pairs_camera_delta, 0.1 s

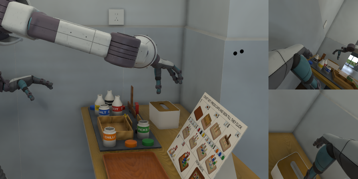R 175 -20 1991, 25 93 28, 75 -37 55, 119, tips 21 -14 152, 34 129 154, 9 130 154. L -490 9 2050, 84 48 -26, -50 47 -73, 119, tips 21 14 152, 30 -130 154, 6 -130 154. Base. Camera 672, 2 -97 -25

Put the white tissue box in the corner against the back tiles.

R: position x=-6 y=+2 z=+0 rotation rx=+1.8 ry=+7.6 rz=+10.7 thumb thumb_x=+0 thumb_y=+0 thumb_z=+0 middle middle_x=+0 middle_y=+0 middle_z=+0 | L: position x=+0 y=+1 z=+0 rotation rx=+0.0 ry=+0.0 rz=+0.1 index index_x=+0 index_y=+0 index_z=+0 middle middle_x=+0 middle_y=+0 middle_z=+0 | base forward=+0 left=+0 turn_left=+0.0
